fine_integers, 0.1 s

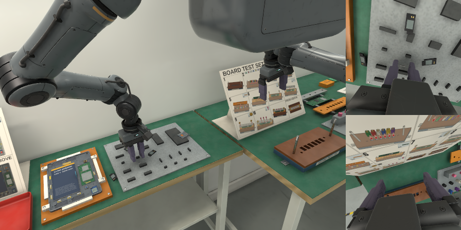R 239 -350 174, 1 -20 -98, -4 -98 20, 94. L 320 237 31, 0 0 -100, 11 -99 0, 26. Base. Camera -362 405 587, 78 -38 -49, -46 -89 -6
23868,-35049,17449,29351,-587,169,9400,31959,23729,3070,-31357,-1670,-1,2600,0,0,0

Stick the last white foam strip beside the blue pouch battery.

23827,-35083,17451,29350,-585,164,9400,31893,23677,1787,-31378,-1555,-18,2600,10,9,0
